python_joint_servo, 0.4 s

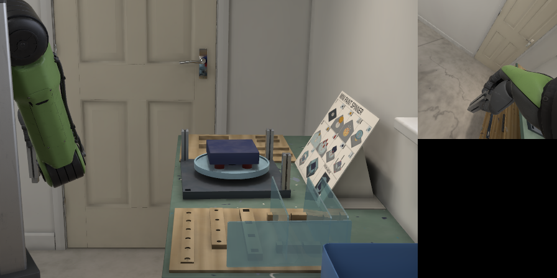R joints 18 18 113 -100 29, 529 -285 202, -1 0 -100, 87 -49 -1, 18, tips 15 29 124, 25 62 126, 7 62 125, -10 43 56. Torso joints 770. Base. Camera -1010 50 627, 84 -48 -27, -50 -87 1
arm.servo_j([0.322, 0.309, 1.978, -1.745, 0.498])
arm.gripper.move(0.018)
arm.move_thumb(0.015, 0.029, 0.124)
arm.move_index(0.025, 0.062, 0.126)
arm.move_middle(0.007, 0.062, 0.125)
arm.move_ring(-0.010, 0.043, 0.056)
torso.move(0.770)
base.move(0.000, 0.000, 0.000)

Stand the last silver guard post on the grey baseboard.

arm.servo_j([0.399, 0.458, 1.763, -1.713, 0.741])
arm.gripper.move(0.004)
arm.move_thumb(0.018, 0.051, 0.117)
arm.move_index(0.022, 0.048, 0.121)
arm.move_middle(0.006, 0.054, 0.121)
arm.move_ring(-0.010, 0.042, 0.057)
